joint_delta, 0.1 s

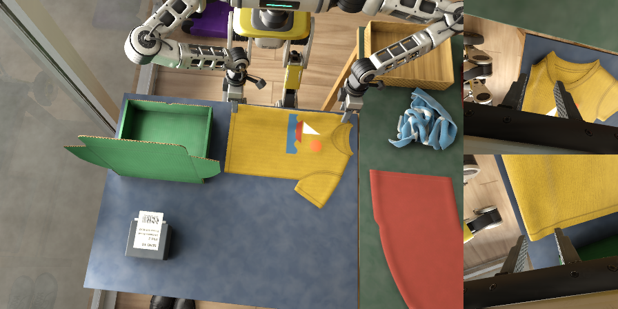R joints 102 32 -124 138 61 -69 23, 305 -113 47, 25 0 -97, 97 -2 25, 44. L joints 94 80 -117 141 -122 69 -23, 314 272 47, 26 -1 -97, 97 -2 26, 44. Torso joints 380. Base. Camera 855 -78 1220, -29 -3 -96, -8 100 0

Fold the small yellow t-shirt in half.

R529516521468586517426500 L527474528465588527463500 B500500500
